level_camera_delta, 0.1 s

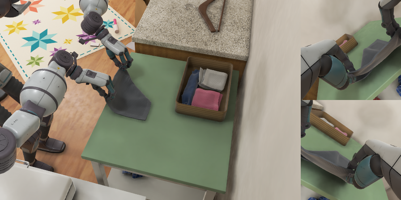R -196 989 875, 27 96 -6, 93 -28 -22, 0, tips 22 47 152, 31 68 154, 6 67 153. L -141 989 1063, 24 96 -15, -83 28 49, 1, tips 22 -46 152, 29 -68 154, 5 -67 153. Camera 1079, 0 76 65, 100 1 0

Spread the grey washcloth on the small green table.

R516476503501500503499t502516494i499487495m500497498 L517475503502498502499t502484494i500512495m501503498
